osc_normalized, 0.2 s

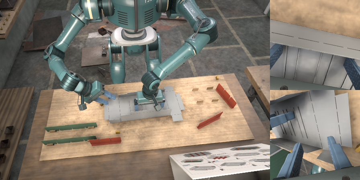R 465 -161 96, -3 66 -75, 3 -75 -66, 44. L 502 25 47, 1 0 -100, 3 -100 0, 110. Base. Camera 979 -67 833, -60 3 -80, 9 100 -2

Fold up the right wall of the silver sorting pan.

[0.079, -0.152, -0.073, -0.022, 0.000, 0.001, 0.19, 0.000, 0.000, 0.000, 0.000, 0.000, 0.000, -1.00, 0.000, 0.000, 0.000]
